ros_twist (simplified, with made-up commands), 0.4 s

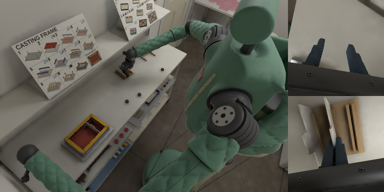R 594 -556 865, 20 -14 -97, -57 -82 1, 2. L 844 360 936, -1 0 -100, 98 -19 -1, 46. Base. Camera 389 625 2027, 1 -63 -78, -98 -15 12

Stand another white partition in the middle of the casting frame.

right_twist: {linear: {x: 0.001, y: 0.001, z: 0.043}, angular: {x: 0.00, y: 0.00, z: 0.00}}
right_gripper: {position: 0.000}
left_twist: {linear: {x: 0.000, y: 0.000, z: 0.000}, angular: {x: 0.00, y: 0.00, z: 0.00}}
left_gripper: {position: 0.046}
cmd_vel: {linear: {x: 0.000, y: 0.000}, angular: {z: 0.000}}
